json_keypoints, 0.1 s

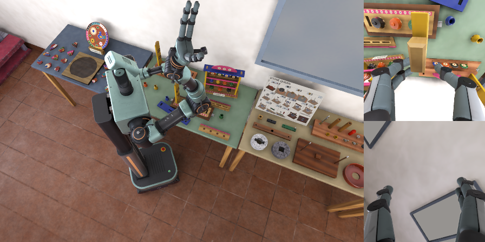R 321 -258 2088, 22 -30 93, 15 95 28, 126, tips 0 -75 146, 12 74 147, -12 74 147. L 414 360 1010, 19 13 -97, -75 66 -6, 43, tips 0 29 146, 12 -31 147, -12 -30 147. Base. Camera 155 -727 2553, 10 43 -90, 96 -29 -3
{"right": {"points": [294.2, -221.5, 1977.0, 310.0, -327.4, 2068.0, 331.8, -188.7, 2108.4], "thumb": [0.0, -74.9, 145.6], "index": [11.5, 73.6, 146.7], "middle": [-11.5, 73.6, 146.7]}, "left": {"points": [391.6, 345.1, 1126.6, 390.8, 381.1, 1008.0, 437.7, 339.7, 1011.6], "thumb": [0.0, 29.5, 145.6], "index": [11.5, -30.9, 146.9], "middle": [-11.5, -29.7, 147.0]}, "base": [0.0, 0.0, 0.000]}

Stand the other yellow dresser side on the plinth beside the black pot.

{"right": {"points": [294.1, -221.1, 1977.0, 309.8, -327.1, 2067.9, 331.7, -188.5, 2108.4]}, "left": {"points": [403.0, 370.5, 1138.5, 394.8, 406.3, 1019.3, 451.3, 369.0, 1023.5], "thumb": [0.0, 32.8, 145.4], "index": [11.5, -31.9, 146.4], "middle": [-11.5, -31.7, 146.9]}, "base": [-0.1, 0.0, 0.000]}
